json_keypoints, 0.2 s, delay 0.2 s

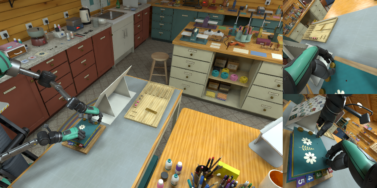R 517 75 81, 32 28 -91, 66 62 42, 3, tips 15 38 123, 23 56 126, 6 56 126, -10 40 66, -21 39 60. L 559 219 82, 0 0 -100, -80 -60 0, 24, tips 15 -27 125, 24 -66 126, 6 -65 125, -10 -42 58, -22 -41 52. Base. Camera 988 -568 977, -12 78 -61, 99 17 1
{"right": {"points": [478.9, 41.7, 189.8, 510.0, 68.0, 76.4, 524.9, 82.1, 86.0], "thumb": [15.2, 38.3, 123.5], "index": [23.4, 55.8, 125.5], "middle": [6.2, 56.2, 125.6], "ring": [-9.9, 40.3, 66.1], "little": [-21.2, 39.2, 59.9]}, "left": {"points": [558.1, 218.1, 201.6, 541.1, 205.3, 81.5, 576.0, 231.7, 81.7], "thumb": [14.8, -27.0, 124.6], "index": [24.2, -66.2, 125.8], "middle": [6.4, -65.4, 124.9], "ring": [-9.9, -42.1, 57.5], "little": [-22.0, -41.0, 52.3]}, "base": [0.0, 0.0, 0.000]}

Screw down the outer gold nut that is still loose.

{"right": {"points": [479.2, 41.0, 182.2, 505.1, 62.3, 65.6, 529.0, 84.7, 80.5], "thumb": [13.4, 25.0, 126.5], "index": [23.4, 55.1, 125.5], "middle": [6.2, 55.5, 125.5], "ring": [-10.0, 40.6, 65.7], "little": [-21.3, 39.3, 59.5]}, "left": {"points": [557.6, 215.0, 199.2, 552.0, 200.1, 79.1, 561.6, 232.5, 79.3], "thumb": [14.8, -32.0, 124.5], "index": [23.6, -60.0, 125.9], "middle": [6.4, -61.9, 125.5], "ring": [-9.9, -39.9, 66.4], "little": [-21.1, -38.8, 60.0]}}
